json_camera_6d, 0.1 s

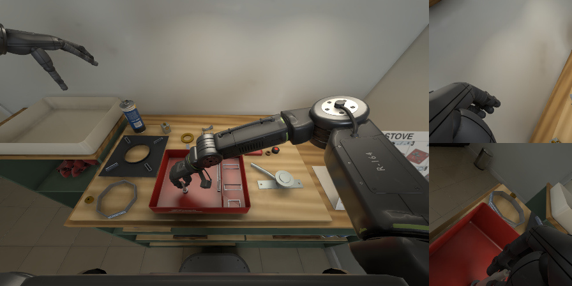R -112 147 506, 0 68 74, -100 0 0, 4, tips 12 29 104, 20 45 106, 5 47 105, -8 36 47, -18 35 43. L -360 -184 379, 16 44 88, -50 81 -31, 81, tips 13 10 103, 18 -89 104, 3 -90 105, -11 -90 102, -24 -88 86. Base. Head 0 48. Camera 567, 0 -67 -74
{"right": {"position": [-0.112, 0.147, 0.506], "rotation": [0.000, 0.738, -0.675, -1.000, -0.002, -0.002], "gripper": 0.004, "thumb": [0.012, 0.029, 0.104], "index": [0.020, 0.045, 0.106], "middle": [0.005, 0.047, 0.105], "ring": [-0.008, 0.036, 0.047], "little": [-0.018, 0.035, 0.043]}, "left": {"position": [-0.360, -0.184, 0.379], "rotation": [0.848, 0.393, -0.355, -0.504, 0.805, -0.312], "gripper": 0.081, "thumb": [0.013, 0.010, 0.103], "index": [0.018, -0.089, 0.104], "middle": [0.003, -0.090, 0.105], "ring": [-0.011, -0.090, 0.102], "little": [-0.024, -0.088, 0.086]}, "base": [0.000, 0.000, 0.000], "head": [-0.001, 0.836]}

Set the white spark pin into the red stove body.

{"right": {"position": [-0.112, 0.155, 0.514], "rotation": [0.000, 0.726, -0.687, -1.000, -0.012, -0.013], "gripper": 0.000, "thumb": [0.014, 0.049, 0.096], "index": [0.018, 0.034, 0.101], "middle": [0.004, 0.038, 0.101], "ring": [-0.009, 0.035, 0.047], "little": [-0.018, 0.034, 0.043]}, "left": {"position": [-0.359, -0.184, 0.379], "rotation": [0.848, 0.394, -0.355, -0.504, 0.805, -0.312], "gripper": 0.081, "thumb": [0.013, 0.010, 0.103], "index": [0.018, -0.089, 0.104], "middle": [0.003, -0.090, 0.105], "ring": [-0.011, -0.090, 0.102], "little": [-0.024, -0.088, 0.086]}, "base": [0.000, 0.000, 0.000], "head": [-0.001, 0.836]}
